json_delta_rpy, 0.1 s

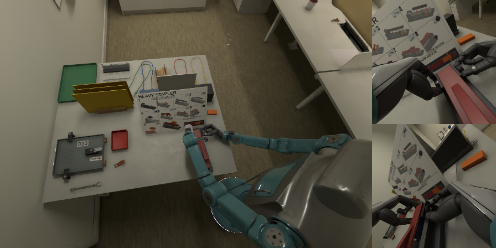R 567 -17 904, 47 88 0, 85 -45 -26, 10, tips 13 29 125, 18 63 125, 6 45 69. L 606 54 910, -8 -14 -99, -88 48 0, 8, tips 17 -31 124, 17 -63 125, 7 -45 63. Base. Camera 362 402 1966, 27 -32 -91, -69 -72 5

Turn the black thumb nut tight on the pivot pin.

{"right": {"grip": 0.00, "thumb": {"thumb_x": -0.5, "thumb_y": -6.3, "thumb_z": 1.5}, "index": {"index_x": -1.0, "index_y": 6.3, "index_z": 1.9}}, "left": {"grip": 0.00}}
